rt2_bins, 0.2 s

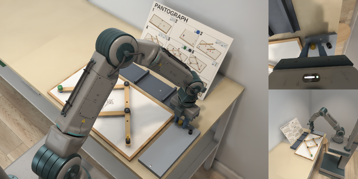R 548 -126 836, -10 1 -99, -9 -100 0, 33. Camera -96 -452 1853, 49 44 -76, 65 -76 -2

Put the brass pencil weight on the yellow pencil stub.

0 128 128 128 128 128 128 235
